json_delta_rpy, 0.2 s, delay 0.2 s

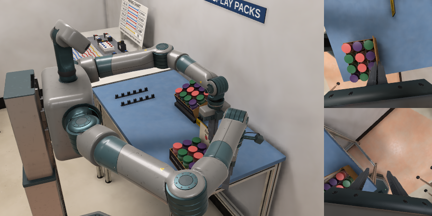R 538 -404 175, 0 0 -100, -63 -77 0, 66. L 617 -128 147, 0 1 -100, 100 10 0, 2. Base. Camera 24 -1156 1025, 28 80 -53, 94 -33 0

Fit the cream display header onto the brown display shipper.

{"left": {"position": {"x": 0.2, "y": 0.2, "z": -0.6}, "grip": 0.00}}
